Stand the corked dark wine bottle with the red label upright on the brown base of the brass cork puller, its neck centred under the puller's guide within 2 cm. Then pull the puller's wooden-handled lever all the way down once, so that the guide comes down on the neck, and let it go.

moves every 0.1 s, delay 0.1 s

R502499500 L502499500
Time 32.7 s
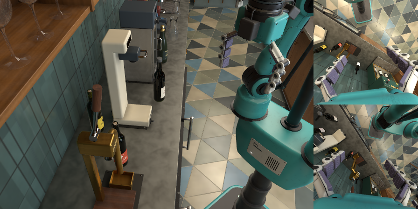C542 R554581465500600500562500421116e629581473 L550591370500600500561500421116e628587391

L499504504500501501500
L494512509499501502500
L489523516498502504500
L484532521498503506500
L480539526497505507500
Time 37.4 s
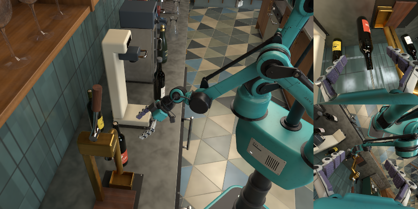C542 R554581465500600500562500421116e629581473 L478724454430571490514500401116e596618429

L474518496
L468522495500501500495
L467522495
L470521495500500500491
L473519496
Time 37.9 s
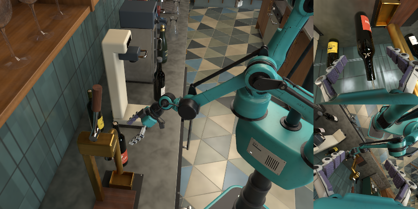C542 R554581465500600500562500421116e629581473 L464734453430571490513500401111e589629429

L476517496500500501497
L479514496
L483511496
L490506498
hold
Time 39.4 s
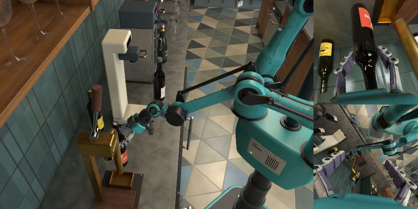C542 R554581465500600500562500421116e629581473 L453742451430571490514500401071e583645428

L502473500
L503472500
L504476500
hold
hold
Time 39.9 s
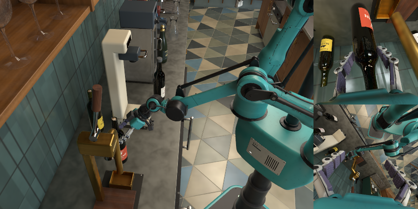C542 R554581465500600500562500421116e630581473 L453734451431572490514500401071e584639428

hold
hold
hold
L504495500500500502500
hold
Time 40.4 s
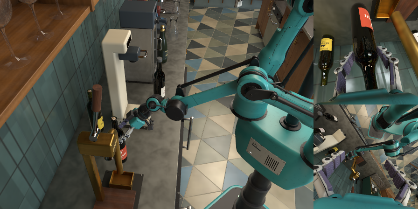C542 R554581465500600500562500421116e630581473 L453733451431571490514500401071e584639428

hold
hold
L512495499
L522494498
L535494496500501500500
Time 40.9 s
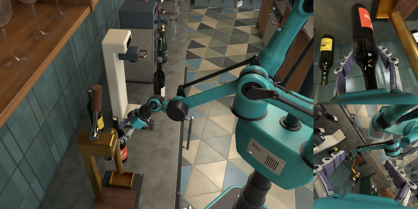C542 R553581465500600500562500421116e630581473 L454734451430571490514500401071e585638428

L543494494500501500500
L550495491500501500500
L553495488500501501500
L554496483
L552496477499501500500
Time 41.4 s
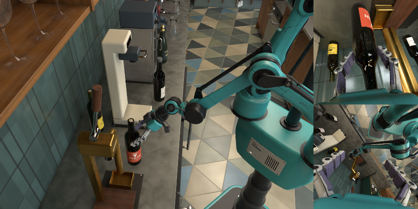C542 R554581465500600500562500421116e630581473 L474733447429570492512500401071e591625427

L547496469499501500500
L541496462
L533496455500501500500
L523495450500501500500
L513495447
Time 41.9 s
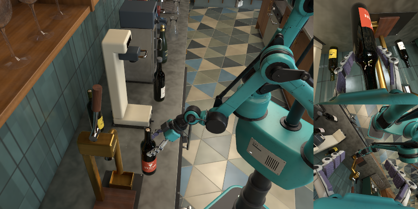C542 R554581465500600500562500421116e629581473 L492733432430571493510500400071e596614421

L504496445499501501500
L496496445499501501500
L489495447
L481495451500501501500
L473495456
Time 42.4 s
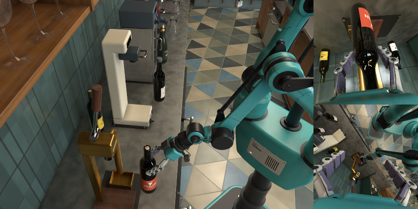C542 R554581465500600500562500421116e629581473 L490733408430571495508500400071e594613408

L465495464499501501500
L460494473499501501500
L459494484
L460494492500501501500
L464494499
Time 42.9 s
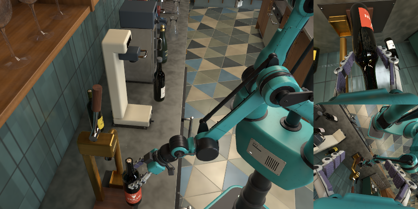C542 R554581465500600500562500421116e629581473 L472733394430571496506500400071e589619399

L468494501
L473495503
L477496503
L484500504
L491504503
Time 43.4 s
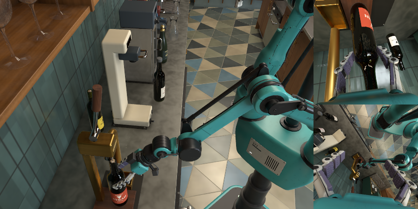C542 R554581465500600500562500421116e630581473 L457734395430571496505499400071e585627399

L497507502
L501506501
hold
hold
hold
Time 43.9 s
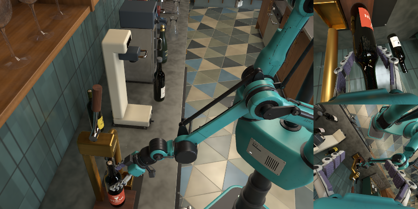C542 R554581465500600500562500421116e630581473 L455738395429571496505500400071e582632399

hold
L503497500
L502501500501501500527
hold
hold
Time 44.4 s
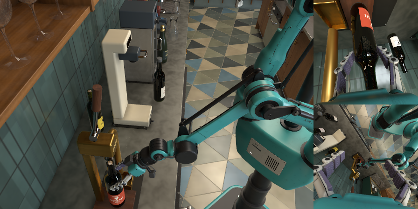C542 R554581465500600500562500421116e630581473 L455738395429571496505500400071e582632399

hold
hold
hold
hold
hold
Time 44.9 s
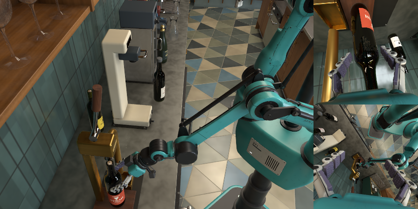C542 R554581465500600500562500421116e629581473 L455738395429571497504500400097e582633399

L503497500
L509492500
L517486501
L528477502
L536470502500501500500
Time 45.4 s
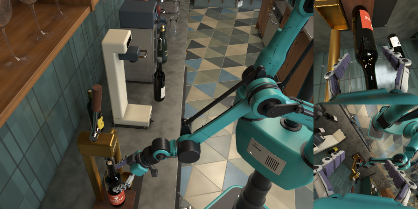C542 R554581465500600500562500421116e629581473 L459736396429571497504500400098e583630399

L540464502
L540459502499502500500
L537454501499503500500
L531449500500503501496
L523444498500504501500
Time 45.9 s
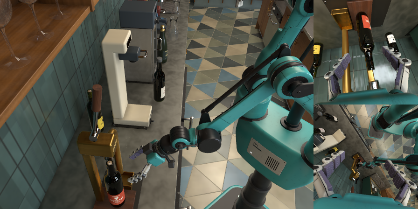C542 R554581465500600500562500421116e629581473 L475719396429571498501499400098e595611399

L515440497500504501493
L508437496500504501500
L503435495500505501500
L500435495500505501500
L500434495500505501495
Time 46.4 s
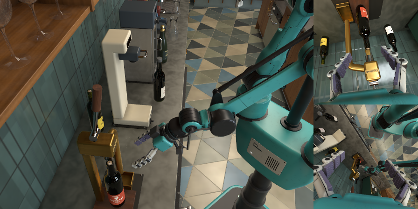C542 R554581465500600500562500421116e629581473 L480692395429570503495499400091e612595398

L500434495500505502500
L500434495500505502497
L500434495500505502500
L500435495499505502497
L500435495500505502500
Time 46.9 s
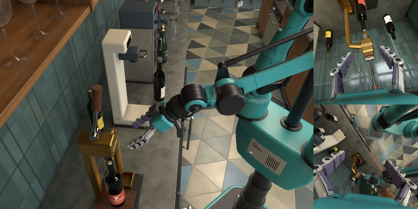C542 R554581465500600500562500421116e629581473 L480663393429570509487499401081e625588397

L499435495500505502497
L495437496500504502500
L490441498500504502495
L481449500500504502500
L473458502500503501497
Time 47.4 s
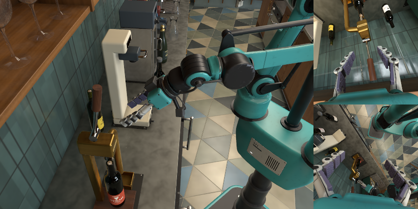C542 R554581465500600500562500421116e629581473 L477636392429569513480498402072e629586396

L467470504500502501500
L465480506500501501497
L465488507
L467493507
L473496506
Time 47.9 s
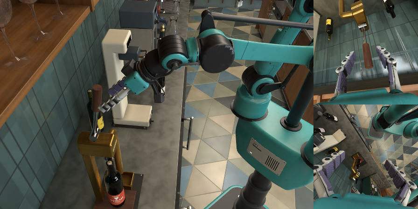C542 R554581465500600500562500421116e629581473 L462626394430569515478498403066e614594395

L480497504
L489498502
L496498500500500501497
hold
hold
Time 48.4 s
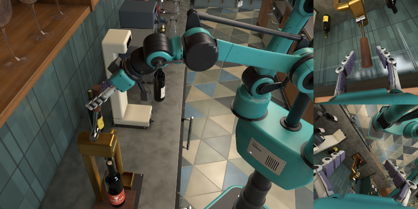C542 R554581465500600500562500421116e629581473 L454626395429569515477498403066e604602395

L502498500500500501500
L502498500
hold
hold
hold
hold
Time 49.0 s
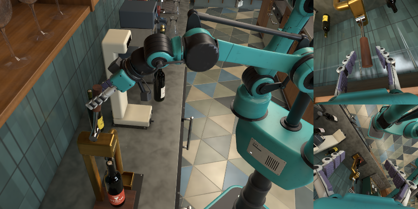C542 R554581465500600500562500421116e629581473 L454626395429568515477498403063e604602395

hold
hold
L503498499
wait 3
L502498500500500500460
L502498500500500500460
L502498500500500500460
L503498500500500500460
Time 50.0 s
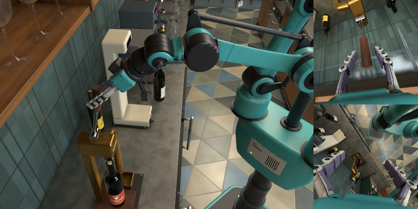C542 R554581465500600500562500421116e629581473 L454626395429568515477498403045e604602395

L502498500500500500490
L502498500500500500490
L504498500500500501490
L510500499500500504500
L519503498501500508500
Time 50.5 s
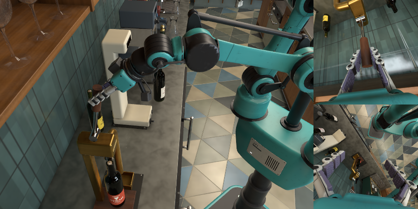C542 R554581465500600500562500421116e629581473 L454626395428568515477498403027e605602395

L530507496501500512500
L536511496501500514500
L537514496501500514500
L535516496501500514500
L533518496501500514500
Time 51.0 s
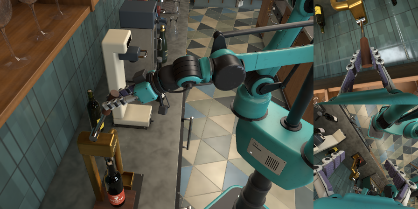C542 R554581465500600500562500421116e629581473 L466630394415550516478495403027e624588396

L532521496501499514500
L530523496501499514500
L528525497501499514500
L526526497501499514500
L524528497501499514500
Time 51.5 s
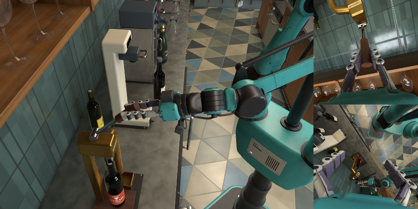C542 R554581465500600500562500421116e629581473 L479639392405528516481492402027e636583396

L521530497501500514500
L519531497501500514500
L516532498501500514500
L514532498501499514500
L511532498502499514500
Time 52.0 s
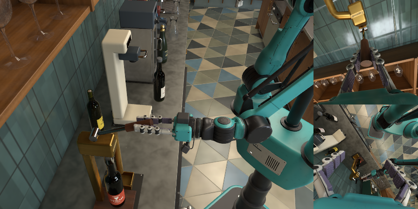C542 R554581465500600500562500421116e629581473 L487653391401504516484490402027e628586395

L508531498502499513500
L506527498501499511500
L504523498501499509500
L502518499501500507500
L501513499500500505500
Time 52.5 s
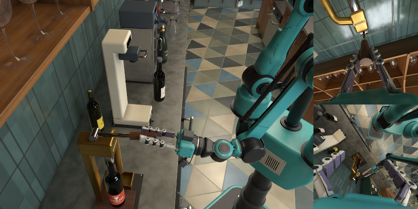C542 R554581465500600500562500421116e629581473 L490665391402484515487490401027e609598391

L501509499500500502500
hold
L500507499
hold
hold
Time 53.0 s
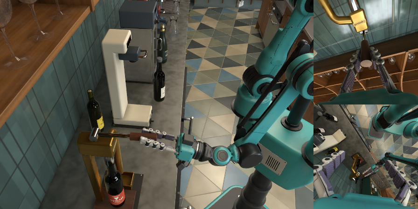C542 R555581465500600500562500421116e629581473 L490667391404478515487490401028e603604390

L500504499
L500503499499499496525
hold
hold
hold
L502498501
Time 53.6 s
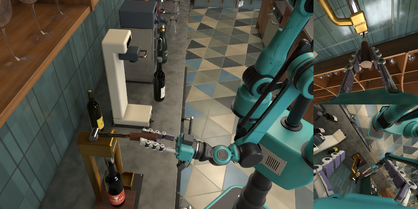C542 R554581465500600500562500421116e629581473 L490668391403480515487489401041e604603390

hold
L506497501500500499508
L512497499500500497500
L521497497500500494516
L535496495499499491500
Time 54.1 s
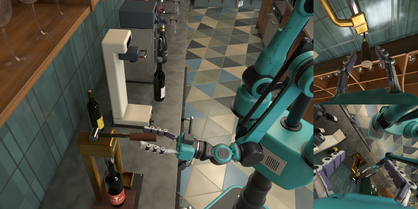C542 R554581465500600500561500421116e629581473 L491668391403483515487489401061e605601391

L547495494499499489523
L555494493498498487500
L558494493498498485522
L555494494498498485500
L550495494499499487511
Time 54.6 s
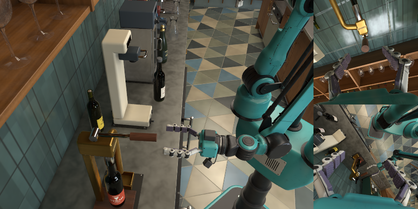C542 R554581465500600500562500421116e629581473 L510666388401501513487489401105e625588392

L540496495499499490500
L529498496499499493500
L516499498499499496500
hold
L502498500
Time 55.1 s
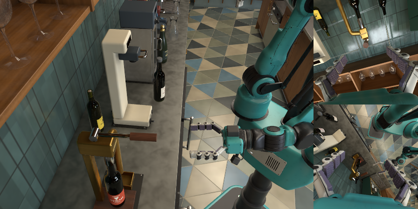C542 R554581465500600500562500421116e629581473 L527665386402516511487489401116e647581396

hold
hold
hold
hold
L501499501
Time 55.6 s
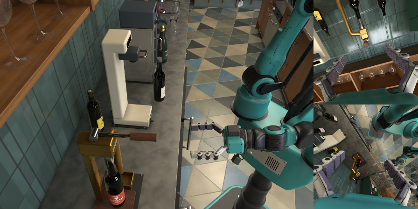C542 R554581465500600500562500421116e629581473 L527665386402516511487489401116e647580396

hold
L501499501
hold
L502498501
hold
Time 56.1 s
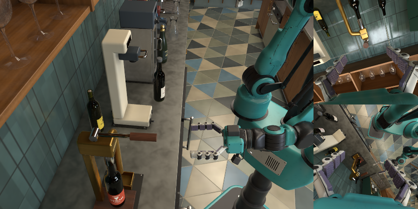C542 R554581465500600500562500421116e629581473 L527665386402516511487489401116e647581396

hold
hold
hold
hold
hold
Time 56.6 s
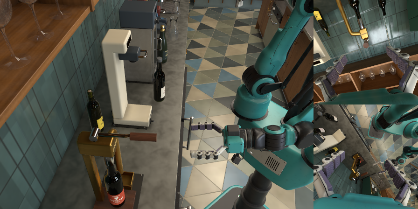C542 R554581465500600500562500421116e629581473 L527665386402516511487489401116e647580396

hold
hold
hold
hold
hold
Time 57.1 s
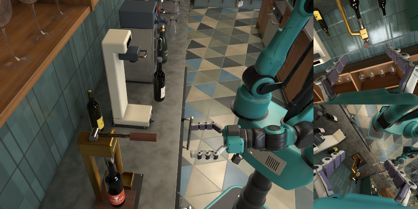C542 R554581465500600500562500421116e629581473 L527665386402516511487489401116e647580396

done
